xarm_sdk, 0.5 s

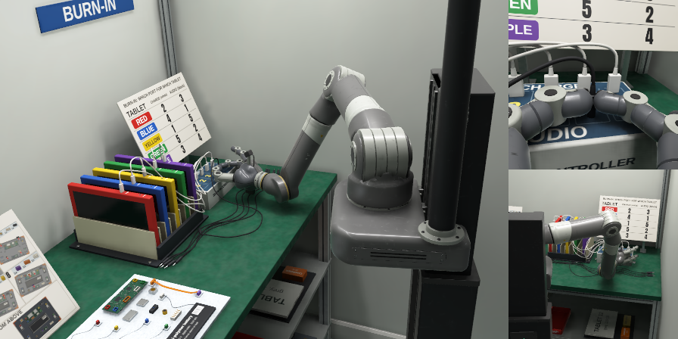R 593 -517 92, 90 -43 6, -43 -90 2, 0, tips 0 -13 158, 30 95 176, 0 11 160, -30 96 175. Base. Camera 108 1139 854, 19 -89 -41, -98 -19 -6
arm.set_servo_cartesian([592.7, -517.2, 92.4, 19.9, -86.5, 134.3])
arm.set_gripper_position(1)
arm.move_thumb(0.0, -13.0, 158.1)
arm.move_index(30.3, 95.4, 175.8)
arm.move_middle(0.0, 10.5, 160.3)
arm.move_ring(-30.3, 96.1, 175.4)
base.move(0.0, 0.0, 0.0)

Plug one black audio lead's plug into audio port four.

arm.set_servo_cartesian([593.5, -516.7, 88.2, 17.5, -86.7, 136.7])
arm.set_gripper_position(0)
arm.move_thumb(0.0, 3.0, 147.1)
arm.move_index(30.3, 95.2, 175.9)
arm.move_middle(0.0, -15.6, 141.4)
arm.move_ring(-30.3, 95.2, 175.9)
base.move(0.1, 0.0, 0.0)
